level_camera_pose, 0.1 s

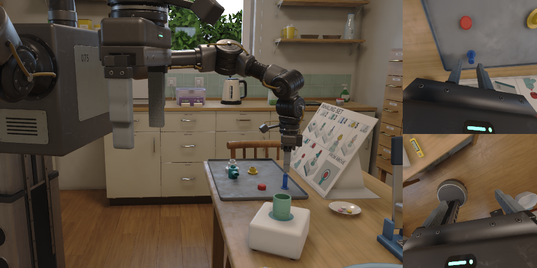R -71 81 412, 0 100 0, -16 0 -99, 110. L 295 358 1128, 0 100 0, 24 0 97, 33. Base. Camera 442, 0 21 98, 100 -1 0
R482520353500600500484500401110 L574590532500600500524500597033 B500500500

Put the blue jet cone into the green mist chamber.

L574590533500600500524500597033
